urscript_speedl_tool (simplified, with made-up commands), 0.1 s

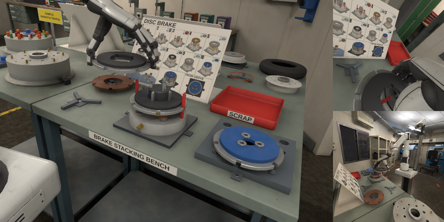R -124 208 708, -1 100 -1, 97 1 25, 136, tips 26 -23 170, 30 163 167, 5 161 173, -18 158 168, -40 153 142. Base. Camera 1264, 3 46 89, 100 -7 0

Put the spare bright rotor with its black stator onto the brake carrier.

speedl(in_tool([-0.173, 0.187, 0.005, -0.02, 0.07, -0.73]), a=5)
rq_move(0)
set_thumb([0.000, 0.000, 0.000])
set_index([0.000, 0.000, 0.000])
set_middle([0.000, 0.000, 0.000])
set_ring([0.000, 0.000, 0.000])
set_little([0.000, 0.000, 0.000])
set_base([0.000, 0.000, 0.00])
